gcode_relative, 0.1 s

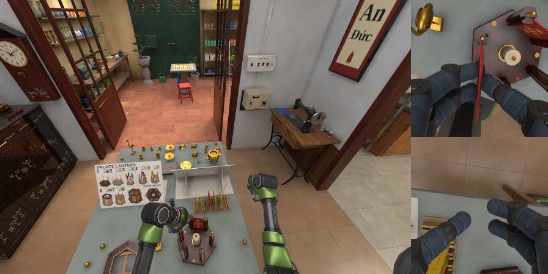R 594 -339 1028, 2 -14 -99, -97 -23 1, 16, tips 0 -17 145, 12 16 147, -12 16 147. L 454 75 1071, 12 6 -99, 27 -96 -3, 0, tips 0 8 145, 12 -8 146, -12 -7 147. Base. Head -6 38. Camera 120 -10 1841, 78 -9 -61, -11 -99 0

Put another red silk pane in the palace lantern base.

T1 G91 G1 X0.0 Y0.0 Z0.0 A0.0 B0.0 C0.0 S15.8
T2 G91 G1 X0.1 Y-0.1 Z-2.3
